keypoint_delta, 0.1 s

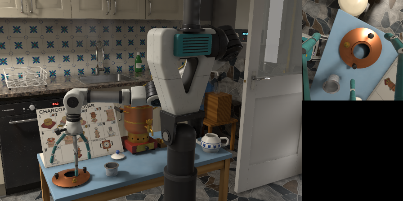R -343 602 1211, -7 100 -1, -40 -2 92, 175, tips 0 -97 199, 83 48 199, -83 48 200. Base. Camera 698, 0 25 97, 100 -1 0

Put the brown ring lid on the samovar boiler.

R486511497531497510499503495i499500500m501500500 B500500500
